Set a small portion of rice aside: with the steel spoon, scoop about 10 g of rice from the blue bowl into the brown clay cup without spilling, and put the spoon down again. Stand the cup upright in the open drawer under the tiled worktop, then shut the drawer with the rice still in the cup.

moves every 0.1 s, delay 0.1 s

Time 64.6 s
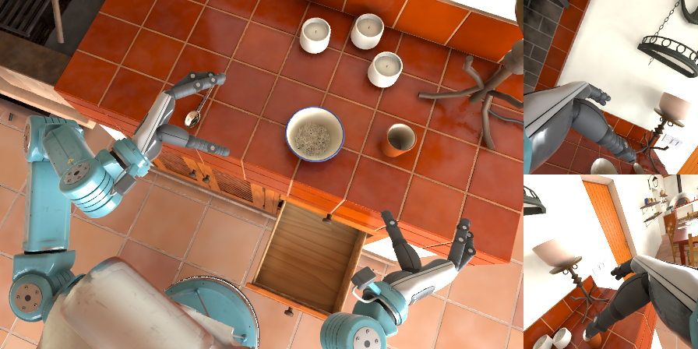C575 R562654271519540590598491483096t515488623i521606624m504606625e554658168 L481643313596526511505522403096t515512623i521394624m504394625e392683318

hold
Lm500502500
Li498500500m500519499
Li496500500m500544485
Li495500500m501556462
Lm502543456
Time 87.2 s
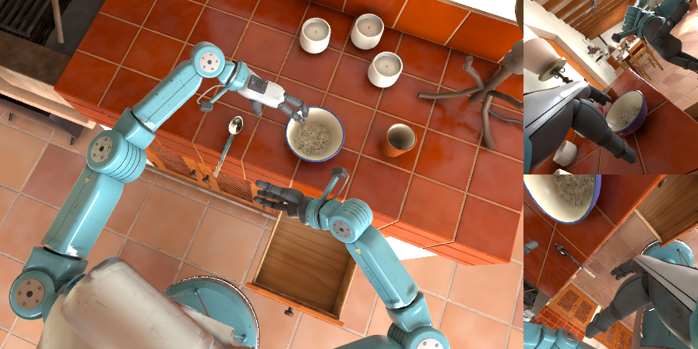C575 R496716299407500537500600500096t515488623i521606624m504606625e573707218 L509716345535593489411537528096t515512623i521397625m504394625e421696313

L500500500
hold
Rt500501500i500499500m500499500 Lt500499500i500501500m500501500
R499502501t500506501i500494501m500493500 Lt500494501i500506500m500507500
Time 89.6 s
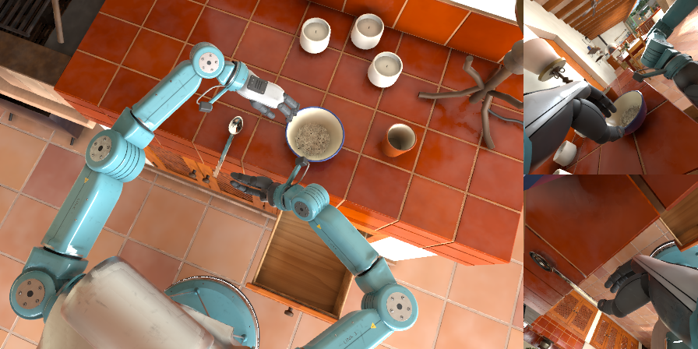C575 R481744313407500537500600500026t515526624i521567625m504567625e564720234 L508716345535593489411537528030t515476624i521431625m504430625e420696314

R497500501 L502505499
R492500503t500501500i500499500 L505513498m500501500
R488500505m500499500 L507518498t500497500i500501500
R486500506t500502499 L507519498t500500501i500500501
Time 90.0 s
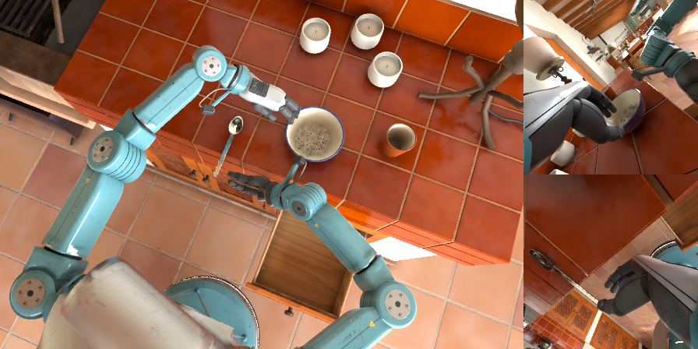C575 R478744314407500537500600500025t515527625i521567625m504567625e563720235 L510720344535593489411537528030t515476624i521431625m504431625e420698314

R486500505t500504499i500499500m500500501 L507518498t500498500i500501500m500501500
R488500504t500501500 L506516498t501490498i500507499m500504499
R490500504t500501500i500499500m500499500 L506515498t500497500i500504500m500503500
R491500504t501509498i500493498m500496498 L505513499t500493499i500505499
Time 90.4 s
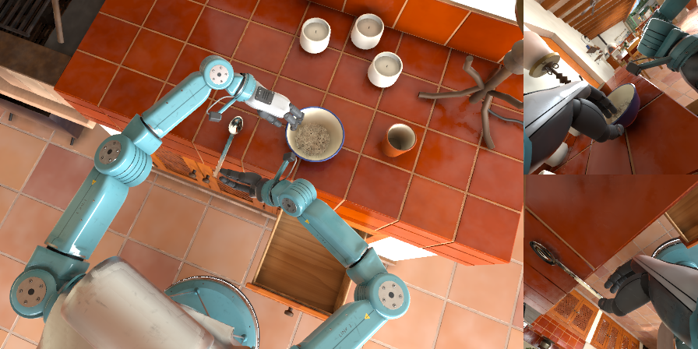C575 R473744316407500537500600500022t515529624i521566625m504567626e561720240 L513727343535593488411537528021t516470624i521434625m504433625e422702313

R491500503t500502500i500497500m500496499 L503509499t499503501i500499501m500499501
R492500503t500506498i500496499m500497499 Lt500498500i500505500m500504500e499499500
R494500502t499496501i500503501m500501501 Lt500498500i500504500m500505500
Rt499500500i500499500m500500501 Lt500496500i500506500m500505500
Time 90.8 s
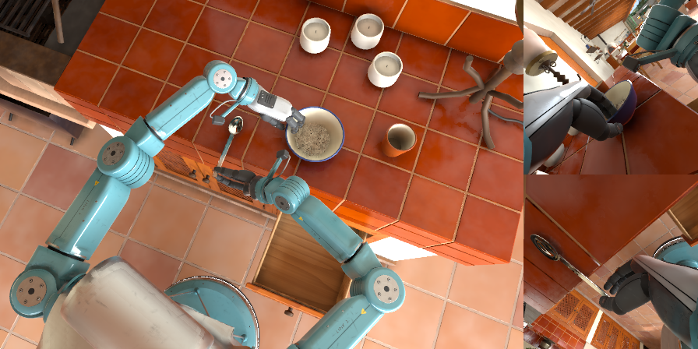C575 R469744318407500537500600500013t516534623i521562625m504563624e558720243 L514730343535593489412537528016t515468624i521439625m504437625e423703312

Rt501510497i500493498m500497499 Li500505500m500505500
Rt500498501i500501500m501500500 Lt500497500i500505500m500505500
Ri500502501m500500501 Lt500497501i500500499m500505500
Ri500500502m500497501 Lt500496500i500500499m500505499
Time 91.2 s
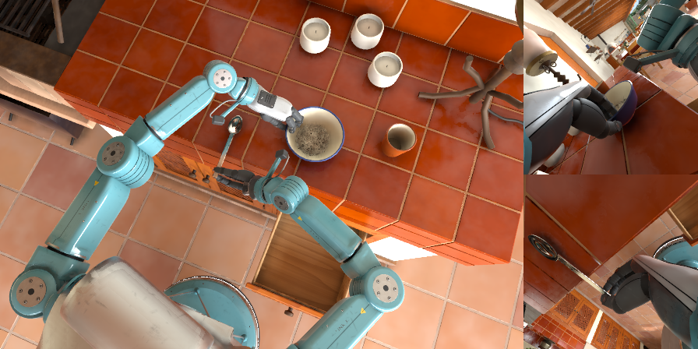C575 R469744318407500537500600500013t515534624i521561625m505563625e558720243 L514730343535593489412537528008t516465624i521442626m504442626e423703312

Ri500497501 L500501501t500496500m500500499
Ri500494500m500494500 Lt500494499
Ri500493500m500494500 Lt500495500i500499500m500499500
Ri500494500m500495500
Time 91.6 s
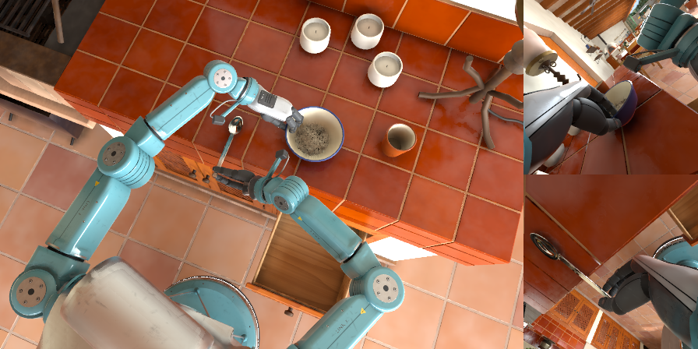C575 R469744318407500537500600500011t515531624i521557626m504557626e558720243 L514730343535593489411537528003t516460624i521441625m504442625e424703312

Ri500494500m500494500 Lt500492497i500506498m500503499
Rt500504499i500496498m500498499 Lt502481491i499514495m500508496
Rt500501500i500498499 Lt504471484i499521491m500512494
Rt500506500i500499500m500498500
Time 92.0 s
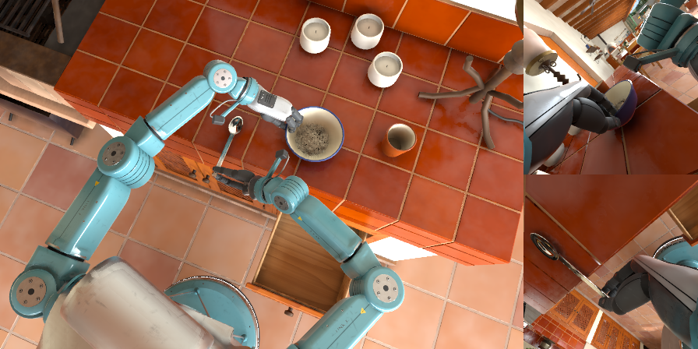C575 R469744318407500537500600500004t515533624i521551625m504553625e558720243 L514730343535593489411537528000t516457623i523443625m504443625e424703312

Ri500501500 Lt503472485
Rt500505500
Rt500503499i500495498m500499499 Lt500470484
Rt501510497i500494498m500497498
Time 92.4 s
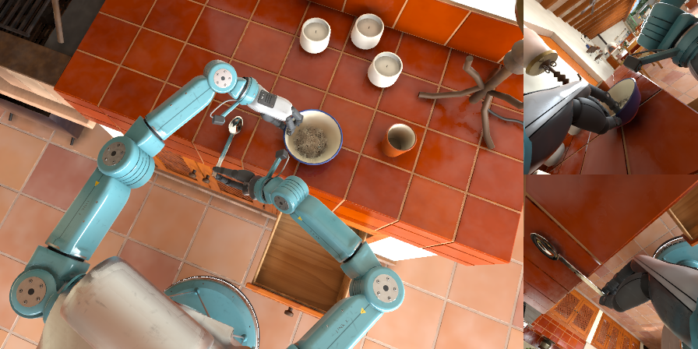C575 R469744318407500537500600500001t515534625i521550626m504551626e558720243 L514730343535593489411537528000t518458624i529446624m504444624e424703312

Rt502517494i499491496m500496497
Rt502520493i499490496m500495498
Ri498489495
Rm501494498 Lt501470484i491517492m501511495
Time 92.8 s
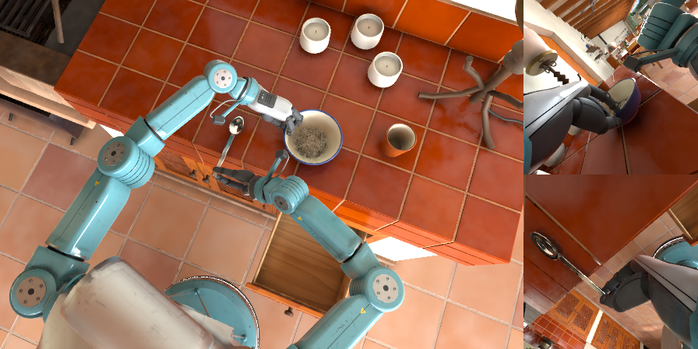C575 R469744318407500537500600500000t515536624i522550626m504551625e558720243 L514730343535593489411537528000t518458624i529446624m504444624e424703312

Ri498488495m501494497
Li491518491
hold
hold
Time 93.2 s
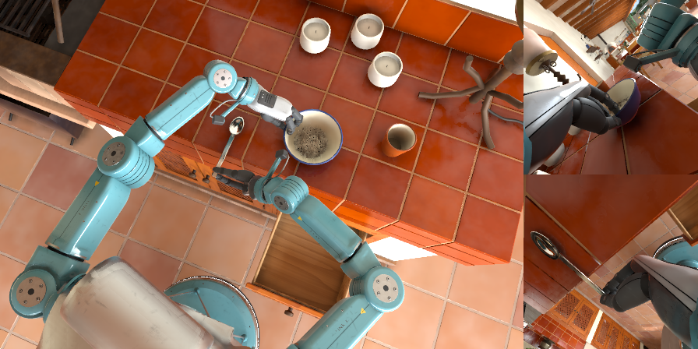C575 R469744318407500537500600500000t515536624i520550625m505550625e558720243 L514730343535593489411537528000t516458624i522445624m503443625e424703312

R500496500 Lt504470484i498517492m501512494
R500490500
R501486498
R502486494
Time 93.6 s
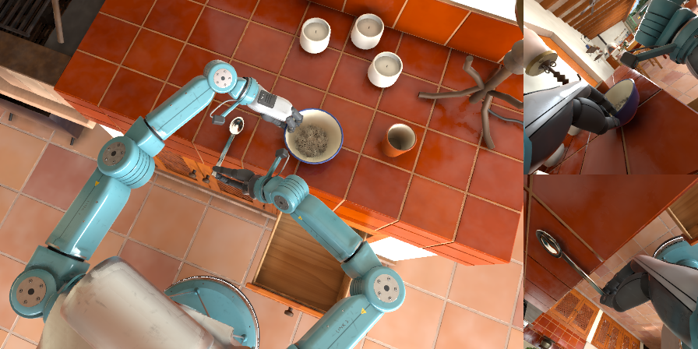C575 R469740318407500537500600500000t515536624i520550626m505550625e559719243 L514730343535593488412537528000t515458623i521444624m503443625e424703312

R504486484
R506486472
R509484463
R511481458e520485470
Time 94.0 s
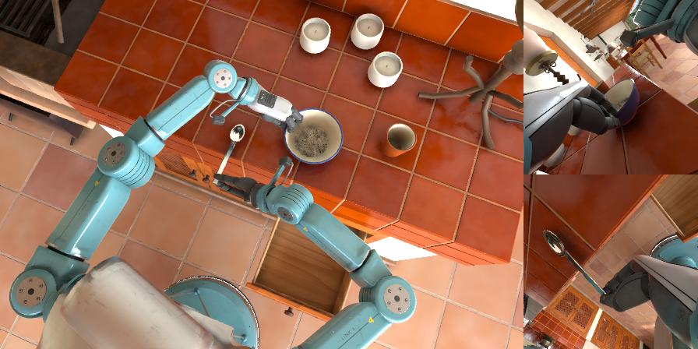C575 R471735309407500537500600500000t516537624i520551626m505549625e562716239 L514730343535593488412537528000t515458623i521445624m503443625e424703312

R514480459499499500500 L499499497501500500500
R517480462497498501500 L497498493503500499500
R522478468495498501500 L496497490507499498500
R528475474493497502500 L496495489511499497500
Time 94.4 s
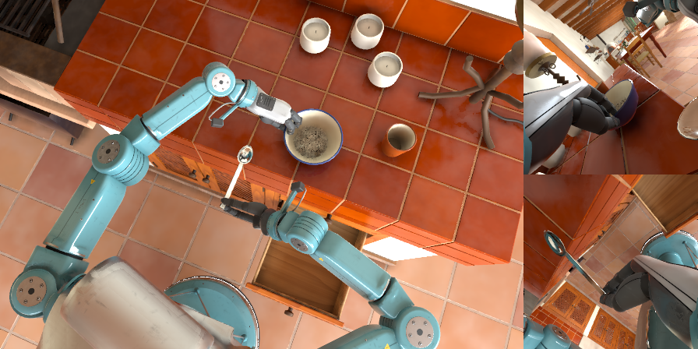C575 R479725291407501537499600496000t516537624i520551626m505549625e572709221 L513730341537593494412537530000t515458623i521444625m503444625e417705315

R535473480491496503500t500517494 L496494488514500496500
R540472485489496504500 L497494488516501495500
R543470488488496504500 L496494487517501495500e474496506
R544469489487495504500 L496495487518500495500e475492505
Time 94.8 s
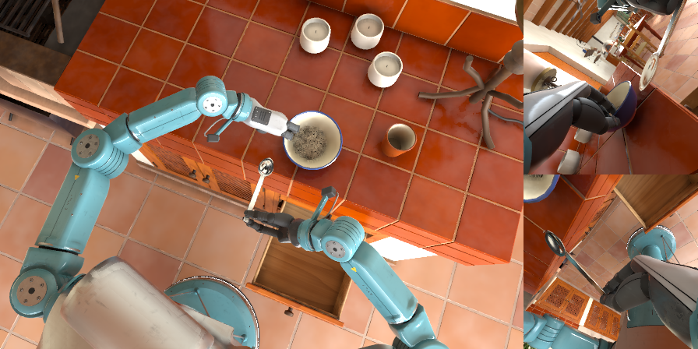C575 R493715284406501533496598483000t515537624i520551626m505549625e574706212 L512728337542590512414535537000t516457623i521443625m503444625e408706318

R542471489488495504500 L496496487518500495500e478492504
R538474490489496504500 L496497487517501495500t504472485i498520491m502511493e481493503
R530479493491497504500 L496498487517501495500
R521485496494497503500 L496498487518500495500
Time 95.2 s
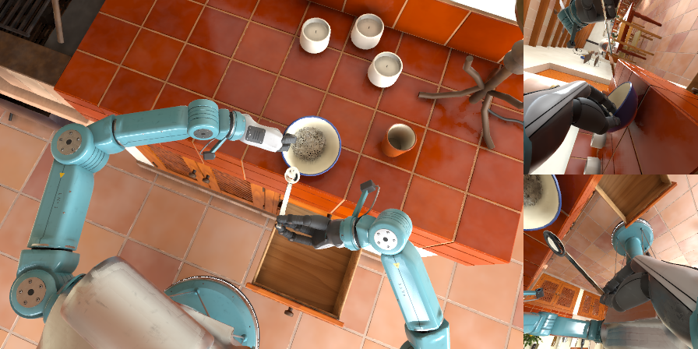C575 R511703278404501527491593465000t515537624i520551626m505549625e575702207 L510726332549579537417530547000t518458624i527444625m505444625e396701320

R512492498 L497499487516500495500i492521489m500510495
L497500490512501496500
R501499500500500500500 L498501493508501498500
Li495519490m499512494
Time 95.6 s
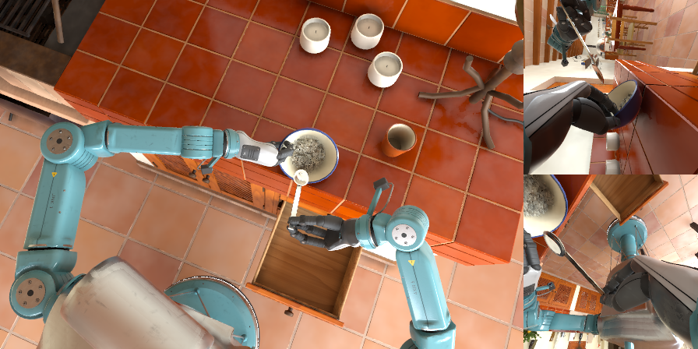C575 R514701277403501526491592462000t515537624i520551626m505549625e575702208 L509725328554567550419526552000t516458623i523445624m506443625e393701321

hold
hold
hold
Lt505471484m500513493
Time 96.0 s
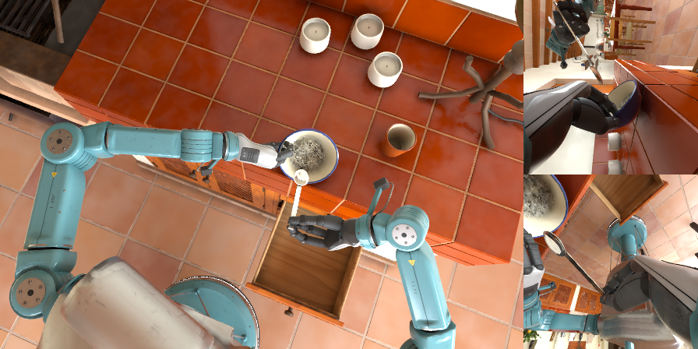C575 R514701277403501526491592462000t515537624i520551626m505549625e575702208 L509725328554567551419526552000t516458623i523445624m504443625e393702321

hold
R501503500501499500500
R502508500502498499500
R505515500505497498500
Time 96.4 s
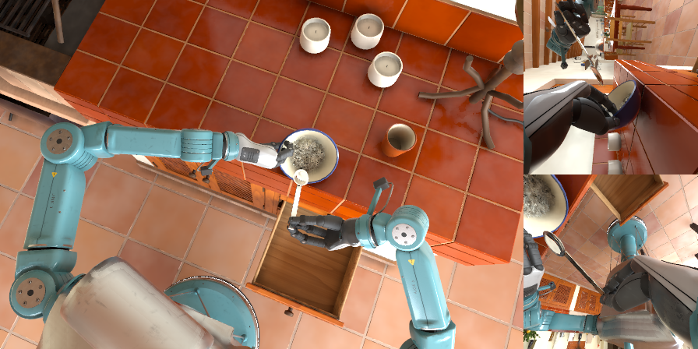C575 R514702277403501524492593463000t515537624i520551626m505549625e575702208 L509725328554567551419526553000t516458623i523445624m503443625e393701321

R509522500508495496500
R510527500509495496500
R509529502507496497500e500505495
R506529504505497498500e500505497 Lt506471485m502514492
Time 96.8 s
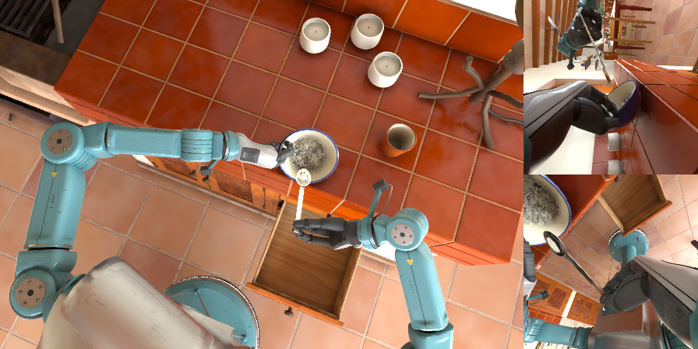C575 R517712277402503519498596473000t515537624i520551626m505549625e575704206 L509725328554567551419526553000t516458623i523445624m503443625e393701321

R504528505
R502525506501500499500t499517493
R501520506501500499500 Lm500512494
R501517506502500499500
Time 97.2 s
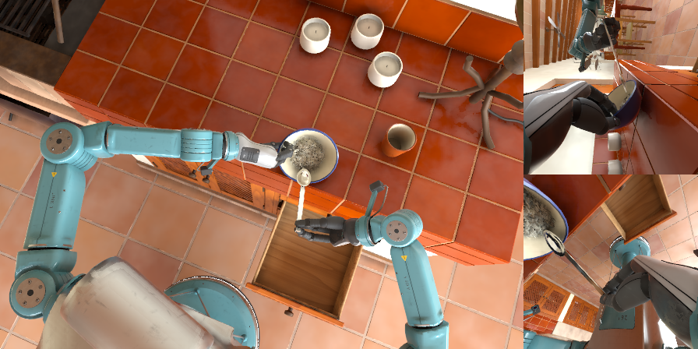C575 R519724280401504516500597476000t515537624i520551626m505549625e575708206 L509725328554567551419526553000t516458623i523445624m505443625e393701321

R501514507 L500500500
R501512508503500499500
R501511510504500499500
R502511511505501499500
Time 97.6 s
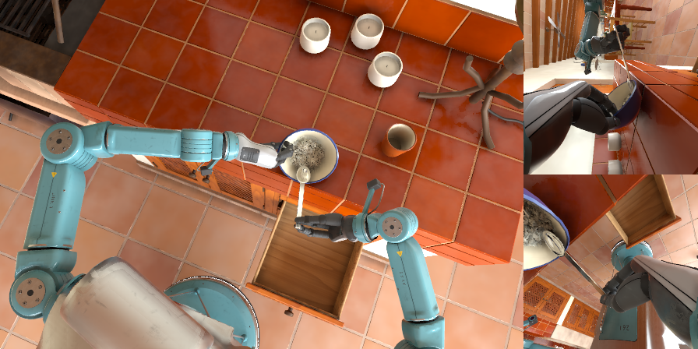C575 R520729283401504516501598480000t515537624i520551626m505549625e574709207 L509725328554567551419526553000t516458623i523445624m505443625e393701321

R502512510507501499500
R501512509509500498500
R501511509510500498500 Lt506471485m500513493
R501509509511500498500
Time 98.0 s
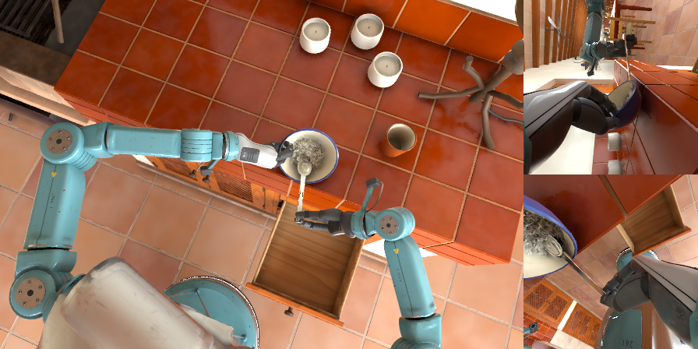C575 R520734287402505517503600491000t515537624i520551626m505550625e574712208 L509725328554567551419526553000t516458623i523445624m505443625e393701321

R502507508512500498500
R502506508511500498500 Lm501514492
R502505509510501498500
R501503509510501499500
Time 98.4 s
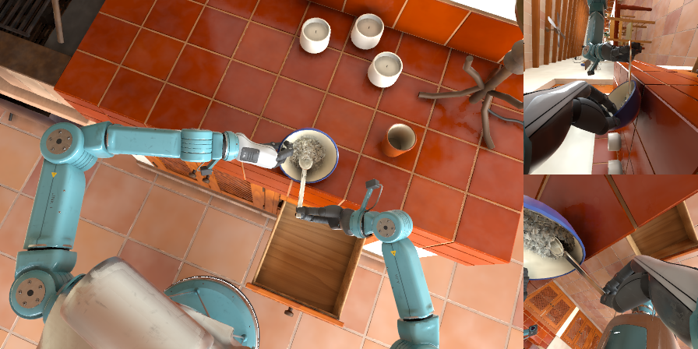C575 R521737291402505518506600507000t515537624i520551626m505550625e574713207 L509725328554567551419526553000t516458623i523445624m503443625e393701321

R501502509509500499500
R502501509507500499500
R501499509507500499500
R501497507505500499500
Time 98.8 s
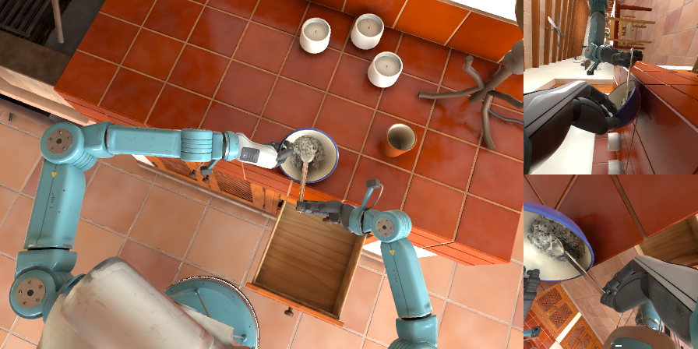C575 R522738295402504518508598520000t515537624i520551626m505550625e574715208 L509725328554567551419526553000t516458623i523445624m503443625e393701321

R501494503
R500491500
R500490498 Lm502515491
R500490497
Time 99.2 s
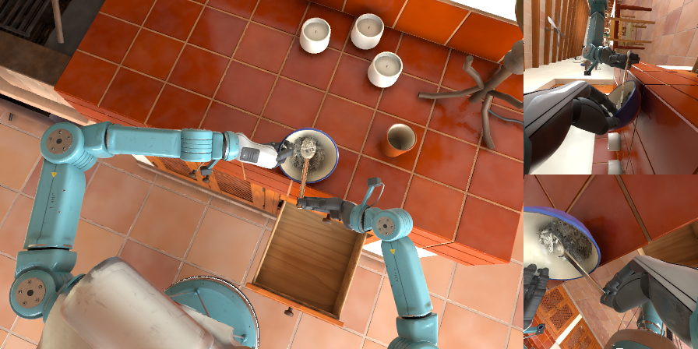C575 R522735296402504519509597522000t515537624i520551626m505550625e574714208 L509725328554567551419526553000t516458623i523445624m503443625e393701321

R499490497499500500500e501494499
R498490495e502492497
R498490492
R499490489
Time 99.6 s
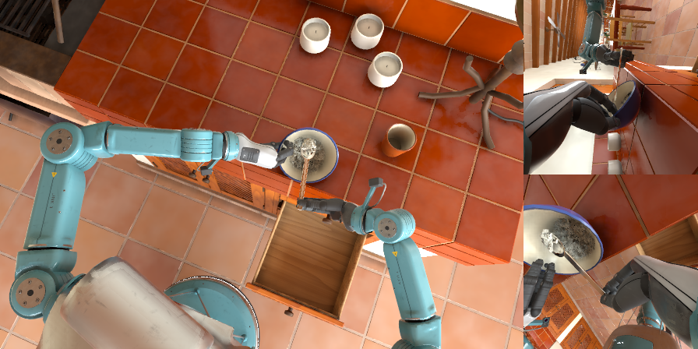C575 R521730293402505519509597521000t515537624i520551626m505550625e574711206 L509725328554567551419526553000t516458623i523445624m502444624e393701321

R499489487
R498489486
R497490485
R497490486
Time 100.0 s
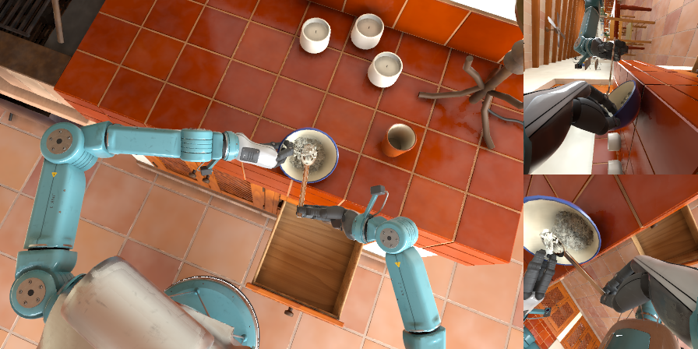C575 R521726288402505519509597521000t515537624i520551626m505550625e575710202 L509725328554567551419526553000t516458623i523445624m502444624e393701321

R498491487
R499494491
R499497496
hold
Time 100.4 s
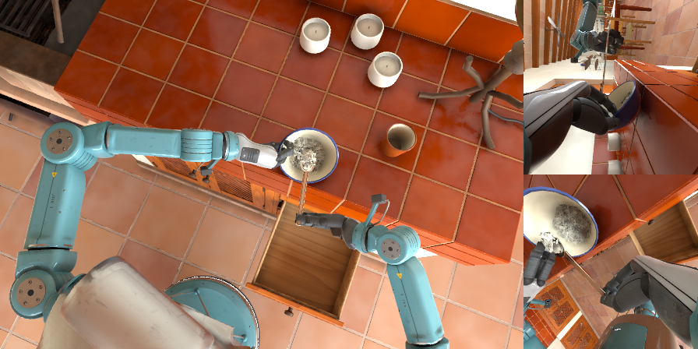C575 R520723284402505519509597521000t515537624i520551626m505550625e575708197 L509725328554567551419526553000t516458623i523445624m502444624e393701321

R500500500
hold
R502500499t500516494m500494496
R507500499500499500500
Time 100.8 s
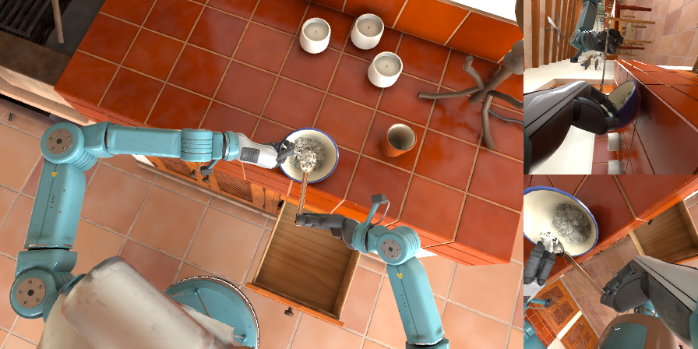C575 R520723284402505519509597521000t515537624i520551626m505550625e575708197 L509725328554567551419526553000t516458623i523445624m502444624e393701321

R514500498
R519499498499499501500
R523499497m500495498
R528499497499499500500
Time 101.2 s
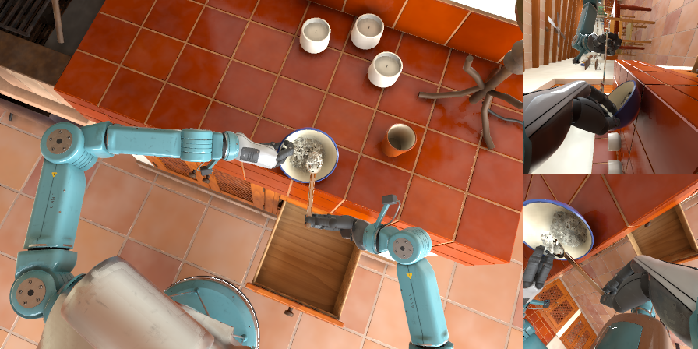C575 R526723283402504517508598520000t515537624i520551626m504549624e575708196 L509725328554567551419526553000t516458623i523445624m502444624e393701321

R529499497499500499500
R528499500499503500500
R524500504499506500500
R519500507500510500500
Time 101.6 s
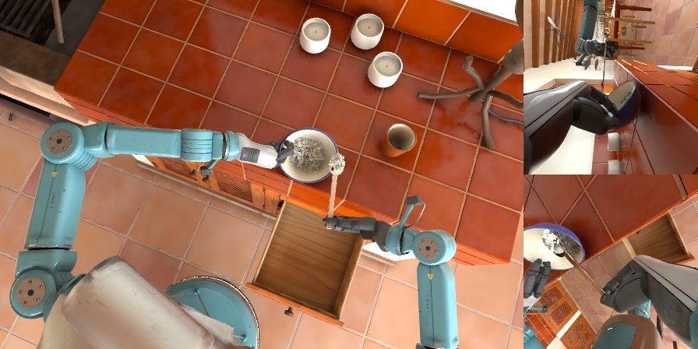C575 R540723282402504521508598518000t515537624i520551626m503549625e575707195 L509725328554567551419526553000t516458623i523445624m502444624e393701321

R514500511500513500500
R510501515500516500500
R507501519499518500500
R507502521499519500500
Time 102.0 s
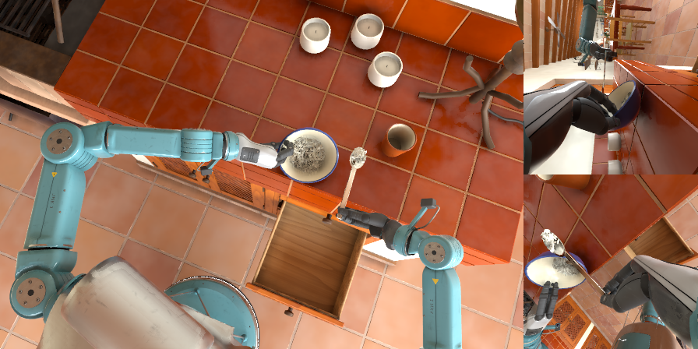C575 R545723289409505542512598515000t515537624i520551626m503549625e575707193 L509725328554567551419526553000t516458623i523445624m502444624e393701321

R508501523500519500500
R508501524500519500500
R509501526500519500500t499516494m501496497
R510501527500519500500e500499507
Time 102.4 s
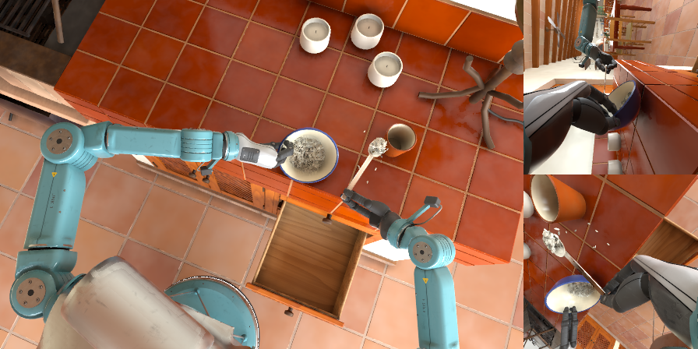C575 R549724299422505563515598511000t515537624i520551626m503549625e575707193 L509725328554567551419525553000t516458623i523445624m502444624e393701321

R510501526500517500500e500498510
R509500524500515500500
R507498520499513502500
R505494513496509505500
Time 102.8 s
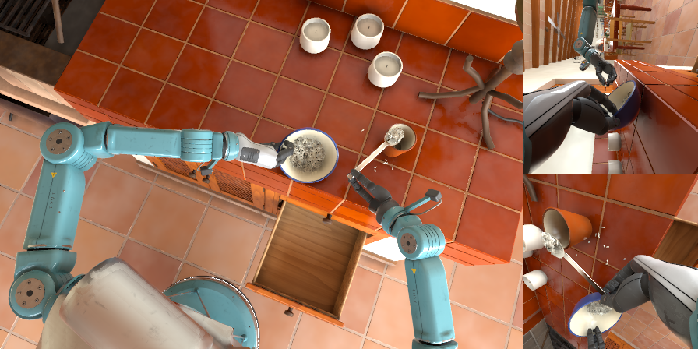C575 R553724311439504579516598507000t515537624i520551626m503550624e575707198 L509725328554567551419525553000t516458623i523445624m502444624e393701321

R502488506494505508500
R500482502492502512500
R499480500490500515500
R500479500489500516500
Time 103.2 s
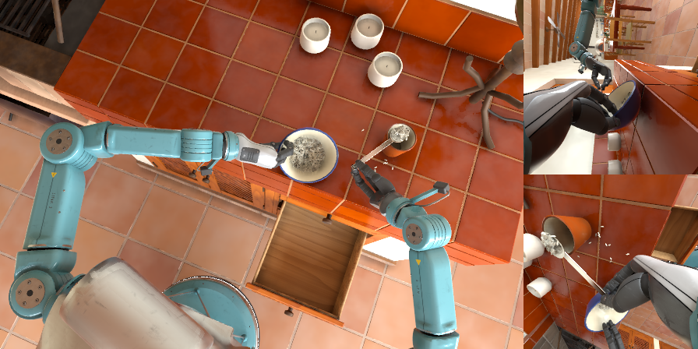C575 R555717313444504583499600494000t515537624i520551626m503550624e575705204 L509725328554567551419525553000t516458623i523445624m502444624e393701321

R501479501489500516500
R503480502490500516500
R505480503490500516500
R506480504490500516500
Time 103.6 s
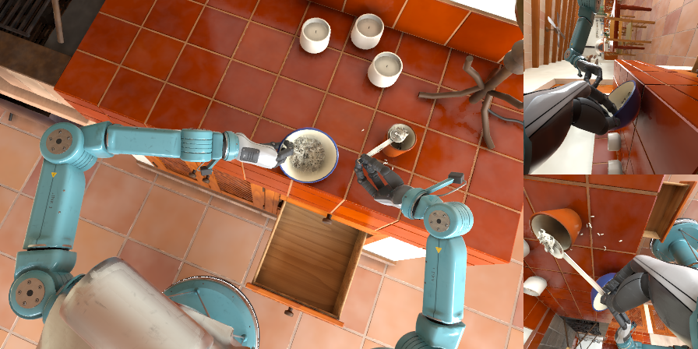C575 R555710314443503582478596481000t514537624i520551626m503550624e574704210 L509725328554567551419525553000t516458623i523445624m502444624e393701321

R507481506490499516500
R509482507490500515500
R509485507490500514500
R509488506491500513500 L500499500500500499500
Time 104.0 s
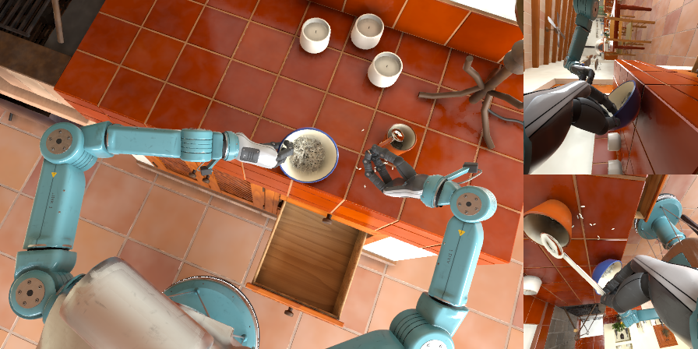C575 R559701316442502582454582466000t514537624i520551626m503550624e571700223 L509725328554567551419525553000t516458623i523445624m502444624e393701321

R507491505494500510500
hold
hold
hold
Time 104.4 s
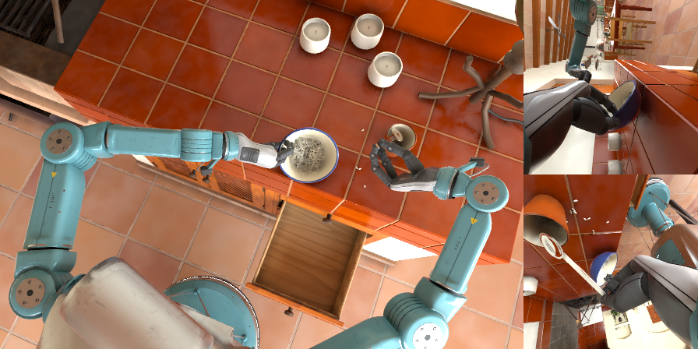C575 R561698317442501581447576461000t514537624i520551626m503550624e569699228 L509725328554567551419526553000t516458623i523445624m502444624e393701321

R495497496500500496500
R489493493501499492500
R485490489502498489500
R483491485503496488500
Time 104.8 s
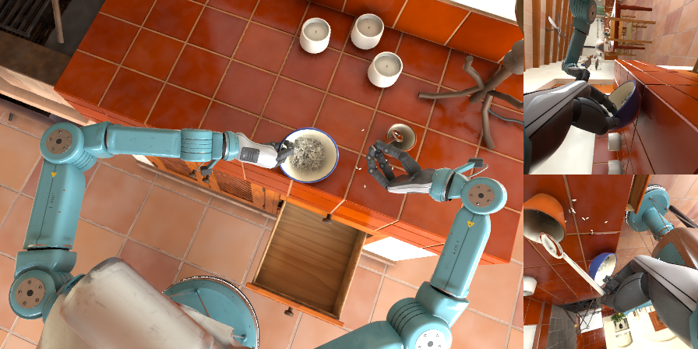C575 R557696315441506581456581462000t514537624i520551626m503550624e571697224 L509725328554567551419526553000t516458623i523445624m502444624e393701321

R483494480503492490500 L500500500
R485499476503488494500e505497485
R487503473504485496500e505500486
R487505470504483497500
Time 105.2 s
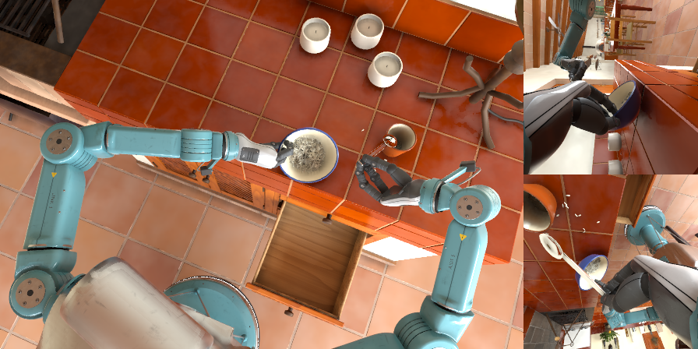C575 R551695306433509573469586460000t514537624i520551626m503550624e573696219 L509725328554567551419526553000t516458623i523445624m502444624e393702321

R488505470504482498500
R489505472504482498500
R490506474503482498500
R490505474503481498500
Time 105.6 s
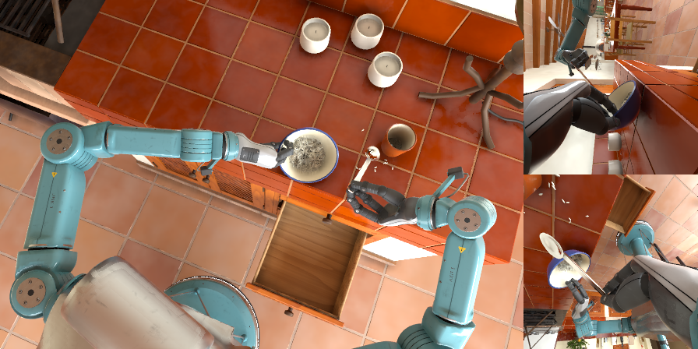C575 R544698292415509551485590459000t514537624i520551626m503550624e574699213 L509725328554567551419526553000t516458623i523445624m502444624e393702321

R491505475504481497500
R491505477504482497500
R491506480504483498500
R489507482504484498500
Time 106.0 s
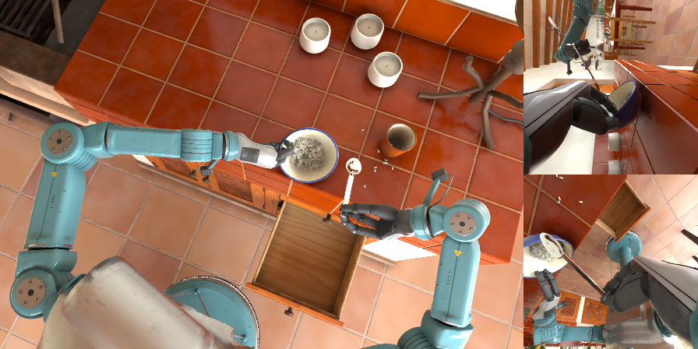C575 R540700281404510528499593462000t514537624i520551626m503550624e574700212 L509725328554567551419526553000t516458623i523445624m502444624e393702321

R482512486504488498500
R475517492503493498500 Lt505471485m503514492
R470520497503498499500
R468521500503502499500
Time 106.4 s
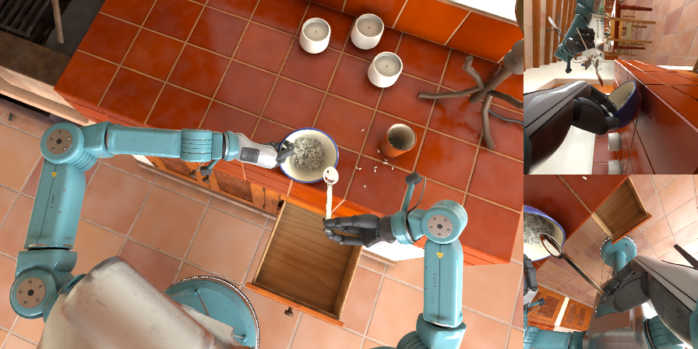C575 R531706277402511517505594467000t514537624i520551626m503550624e575702210 L509725328554567551419526553000t516458623i523445624m504443625e393702321

R473518501502504499500 Lm500511494
R481513502e501500493
R491506502500502500500e500498497
Rt498516495m501495498
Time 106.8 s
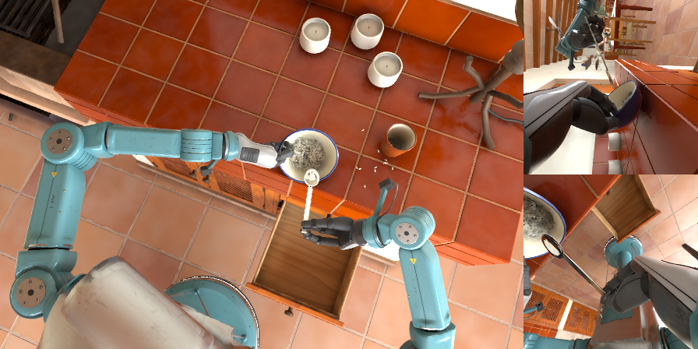C575 R521713278403512521505595469000t514537624i520551626m503550624e575704207 L509725328554567551419526552000t516458623i523445624m505443625e392702321

R500500500
hold
hold
hold
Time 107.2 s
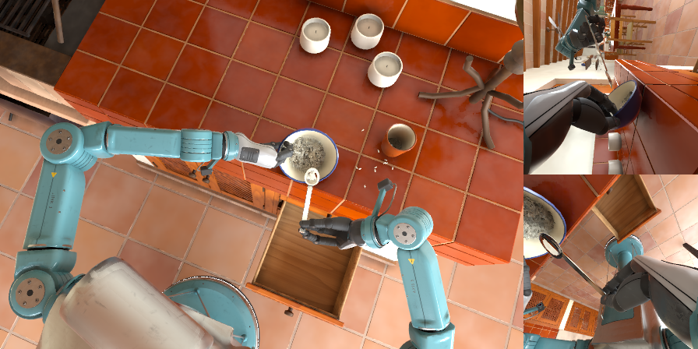C575 R521713278403512521505595469000t514537624i520551626m504550625e575704206 L509725328554567551419526552000t516458623i523445624m505443625e392702321

R500507502501501500500
R499515503501502501500 Lt506471485m500512494
R498522504501502502500
R498524505502502501500
